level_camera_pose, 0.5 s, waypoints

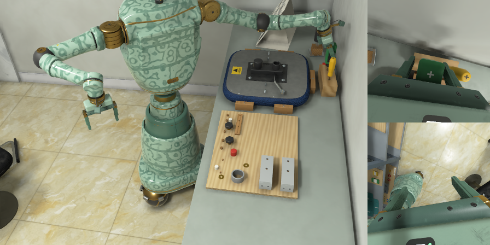R -416 1164 1352, 0 100 1, -91 0 -41, 110. L 682 1191 1838, 41 91 -7, -15 0 -99, 68. Base. Camera 1367, -4 66 75, 100 6 0
R396791588500600501409500459110 L671798709541591493485500401068 B500500500

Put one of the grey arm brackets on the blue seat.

L670791709541591493485500401070
